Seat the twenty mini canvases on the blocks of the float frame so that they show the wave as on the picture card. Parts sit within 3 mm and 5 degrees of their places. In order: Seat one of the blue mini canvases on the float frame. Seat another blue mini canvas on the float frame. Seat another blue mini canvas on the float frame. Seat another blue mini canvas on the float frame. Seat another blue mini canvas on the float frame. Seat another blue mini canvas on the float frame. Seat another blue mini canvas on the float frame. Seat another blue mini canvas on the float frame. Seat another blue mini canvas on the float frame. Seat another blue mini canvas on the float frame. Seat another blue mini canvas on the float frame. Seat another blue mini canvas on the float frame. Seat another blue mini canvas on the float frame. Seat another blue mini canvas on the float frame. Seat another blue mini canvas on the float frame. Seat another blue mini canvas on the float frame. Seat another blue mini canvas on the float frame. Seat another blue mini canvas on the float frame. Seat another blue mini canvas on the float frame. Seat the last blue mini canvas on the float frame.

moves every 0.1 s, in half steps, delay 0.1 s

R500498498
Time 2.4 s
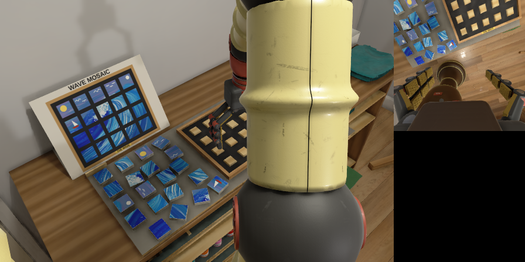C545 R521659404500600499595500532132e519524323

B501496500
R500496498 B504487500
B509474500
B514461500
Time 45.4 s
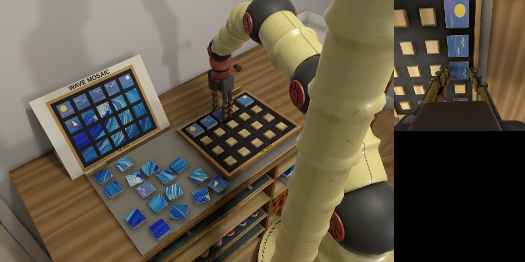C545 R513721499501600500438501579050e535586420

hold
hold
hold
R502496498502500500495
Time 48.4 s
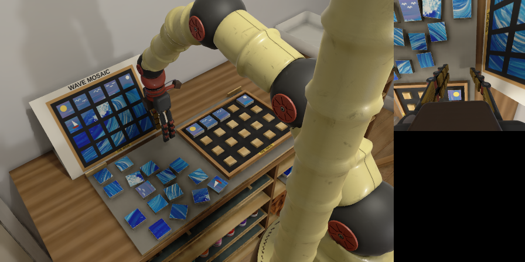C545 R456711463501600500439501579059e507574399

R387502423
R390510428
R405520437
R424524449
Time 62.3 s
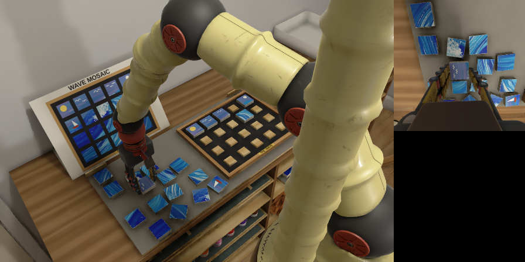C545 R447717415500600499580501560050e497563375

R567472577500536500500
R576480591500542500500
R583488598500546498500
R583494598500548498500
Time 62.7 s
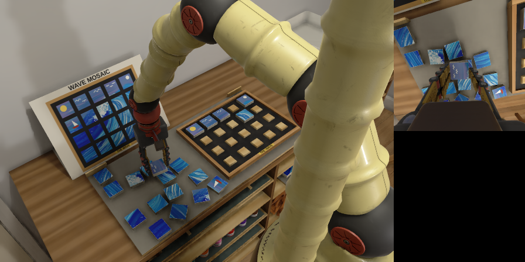C545 R459711429499600499591501541050e506559382

R583496598502548498500
R583496598502548500500
R583496598502546500500
R583496598502546498500
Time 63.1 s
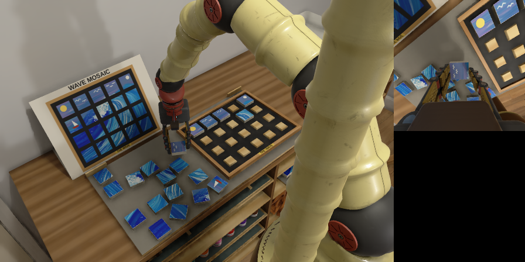C545 R475710449499600499600501508050e515561392

R583496598502548498500
R583496598502548498500
R585498598502546500500
R583496598502546500500
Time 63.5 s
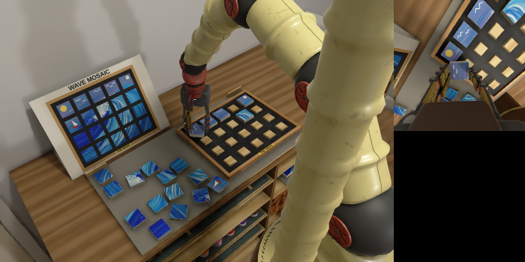C545 R494710472499600499596500471050e527567405

R583496598502548500500
R583496598502548498500
R583500596502546498500
R580506594502544500500
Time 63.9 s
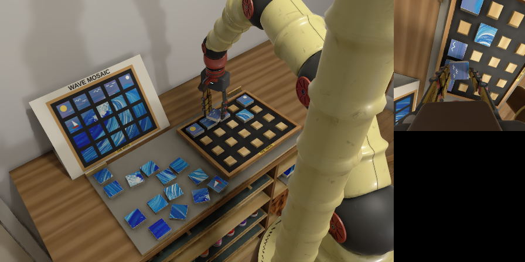C545 R509710489499600499583500444050e534573412

R571512583502540500500
R558516566502532500500
R536514540502520498500
R518508518502510498500
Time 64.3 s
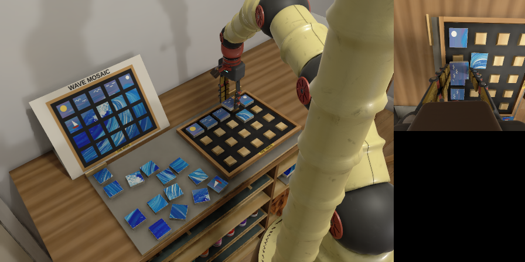C545 R524714508499600499563500422050e543585422

R504500504
hold
R498496498
hold
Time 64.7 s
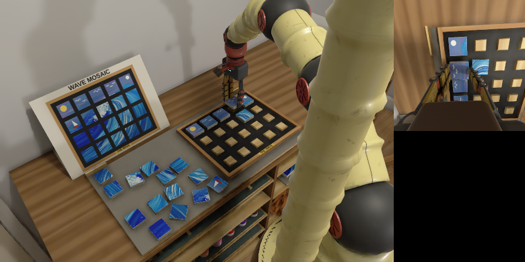C545 R526715509500600500561500421050e543586422

hold
hold
hold
R498496498
hold
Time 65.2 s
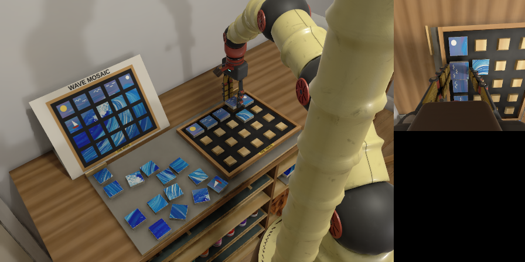C545 R525715509500600500561500421050e543586423

hold
hold
R500504496
R500512496
R500518496
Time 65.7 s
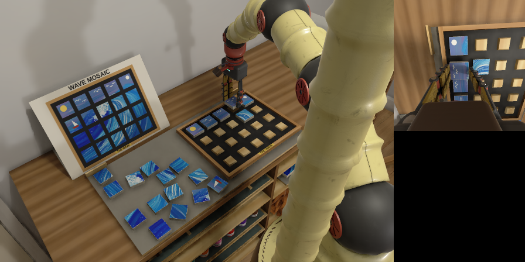C545 R525715509500600500561500421050e543586423

R500518498
R500518498
R500514498
R500508498
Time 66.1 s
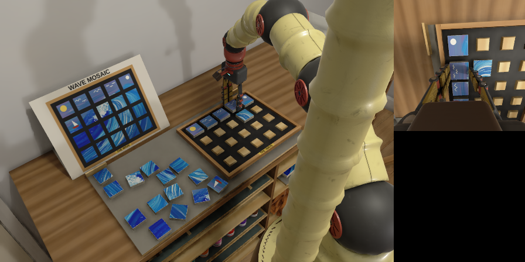C545 R525720509500600500561500421050e542589424

R500506498500500502510
hold
R500500498500500500500
hold
